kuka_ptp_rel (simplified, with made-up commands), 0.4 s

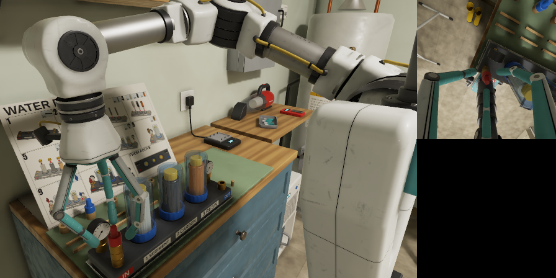R joints 117 -9 -99 87 -64 83 -1, 328 223 116, -4 -6 -100, 5 -100 6, 48, tips 0 -30 199, 26 15 199, -26 15 200. Torso joints 324. Base. Camera -37 363 433, 66 -65 -38, -70 -71 2

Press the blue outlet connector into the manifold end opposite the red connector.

PTP_REL {A1 1.48, A2 2.66, A3 0.22, A4 -6.99, A5 1.11, A6 3.80, A7 -2.03}
GRIP(47.9)
